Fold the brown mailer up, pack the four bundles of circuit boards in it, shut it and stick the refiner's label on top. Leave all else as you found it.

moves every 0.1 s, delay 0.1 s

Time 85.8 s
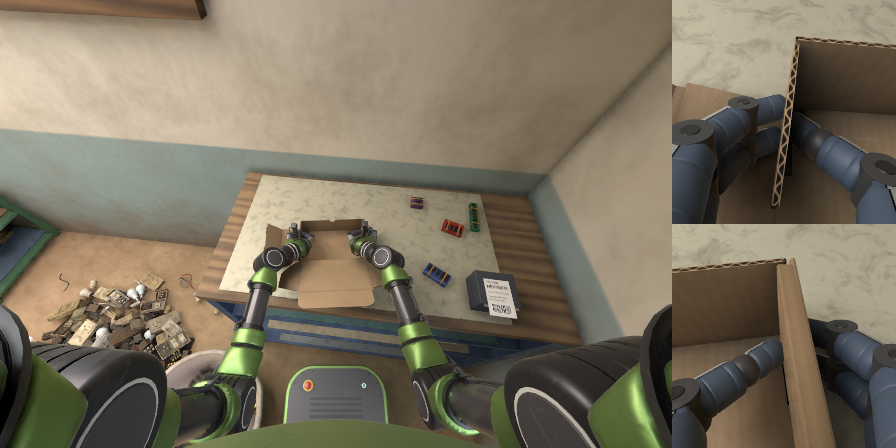C556 R522710383507558581600493496005t500492641i512515645m488515645e551660254 L465709379498561579600500503000t500507644i512494646m488493647e442661251 E500556

Rt500497500i500502500m500502500
Rt500496501i500503500m500503500
Rt500491501i500506500m500506500
Rt500486503i500510500m500513501
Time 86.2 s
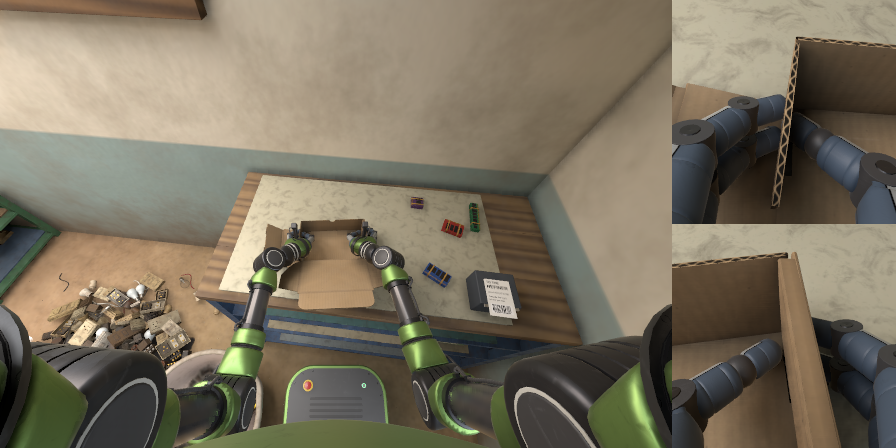C556 R521711382506559581600494496011t500489641i512518646m488517645e551660254 L465709379498561579600500503000t500507644i512494646m488493647e442661250 E500556

Rt500486503m500515501
Rt500489502m500516502
Rt500494502i500502501m500515503
R502511498502497504500t500496501i500501501m500513503
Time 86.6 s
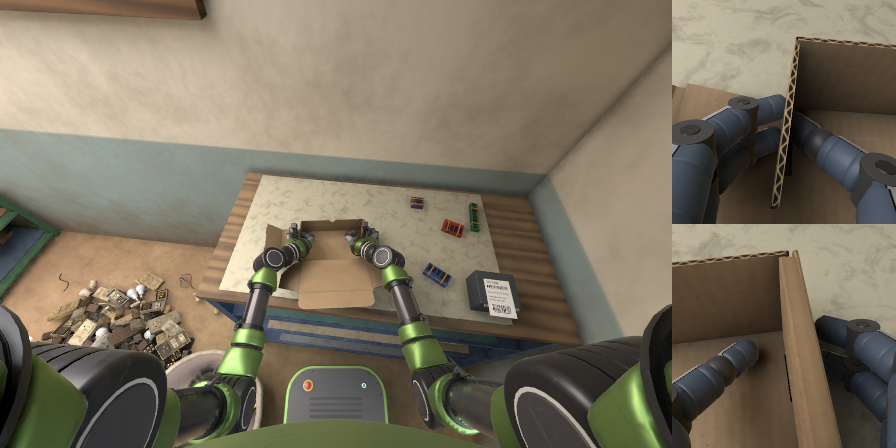C556 R521711382506559580600495497036t500474644i512527646m488526645e551660254 L465709379498561579600500503000t500507644i512494646m488493647e442661251 E500556

R502506498500497504500
R502501499499497504500m500511502
R502496499496497503500m500511503
R503492500493497503500
